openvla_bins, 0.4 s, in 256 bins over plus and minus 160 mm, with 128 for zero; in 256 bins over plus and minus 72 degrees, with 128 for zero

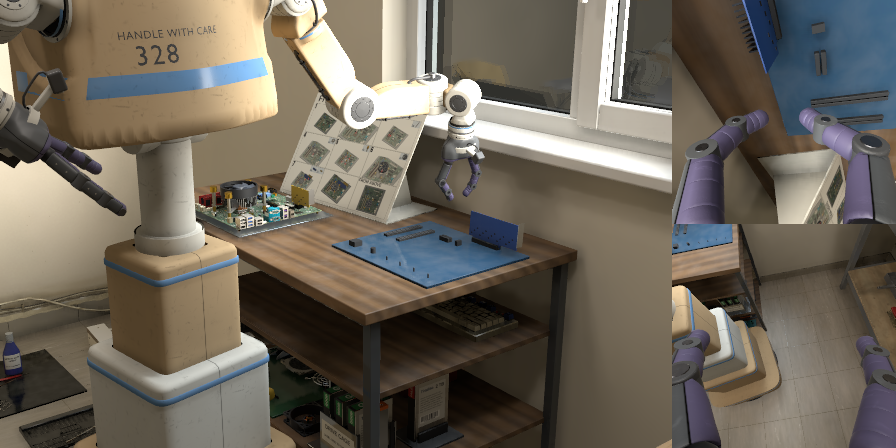R -295 -49 1100, 66 50 57, 42 38 -82, 126, tips 0 -74 146, 0 74 147. L 282 -72 2005, 3 85 52, -90 25 -36, 27, tips 0 22 146, 0 -21 146. Base. Camera 651, -1 -95 -30

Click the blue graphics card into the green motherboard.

129 128 128 128 128 128 255 128 128 128 128 128 128 173 142 93 109 116 125 54 128 128 128 128 128 128 128 128 128
